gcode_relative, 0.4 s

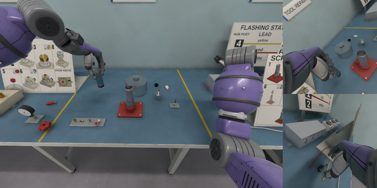R 575 -414 85, 0 0 -100, 16 -99 0, 54, tips 15 13 124, 24 81 125, 6 81 125, -10 40 66. L 596 180 193, 0 0 -100, -95 32 0, 20, tips 16 -27 124, 24 -63 125, 7 -62 125, -10 -42 56. Base. Head 0 40. Camera 203 0 416, 77 0 -64, 0 -100 0

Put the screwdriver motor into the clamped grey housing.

T1 G91 G1 X0.0 Y0.0 Z0.0 A0.0 B0.0 C0.0 S54.2
T2 G91 G1 X-17.5 Y-78.6 Z28.3 A-0.3 B0.0 C-9.0 S5.3
